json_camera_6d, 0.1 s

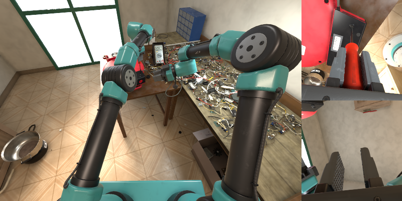R 29 -142 737, -92 20 34, -8 75 -66, 29. L -82 -298 874, 3 56 83, 57 67 -47, 21. Camera 739, 0 -66 -75
{"right": {"position": [0.029, -0.142, 0.737], "rotation": [0.381, 0.635, 0.672, -0.081, 0.747, -0.660], "gripper": 0.029}, "left": {"position": [-0.082, -0.298, 0.874], "rotation": [0.822, -0.487, 0.296, 0.569, 0.673, -0.472], "gripper": 0.021}}

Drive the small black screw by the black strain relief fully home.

{"right": {"position": [0.029, -0.142, 0.738], "rotation": [0.381, 0.635, 0.672, -0.081, 0.747, -0.660], "gripper": 0.030}, "left": {"position": [-0.082, -0.289, 0.886], "rotation": [0.917, -0.345, 0.201, 0.398, 0.752, -0.525], "gripper": 0.000}}
